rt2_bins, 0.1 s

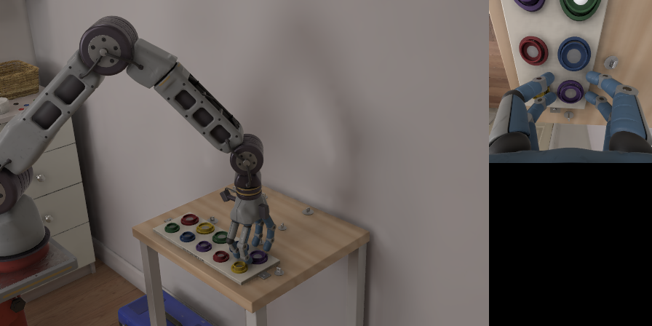R 721 -394 830, 1 0 -100, 99 11 1, 47, tips 18 -32 146, 18 32 146, -18 32 146, -18 -33 146. Base. Camera -122 -1353 1634, 60 69 -41, 74 -67 -5

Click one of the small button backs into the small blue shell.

0 128 128 131 128 128 128 158 128 128 128 128 128 128 128 128 128 128 128 128 128 128 128
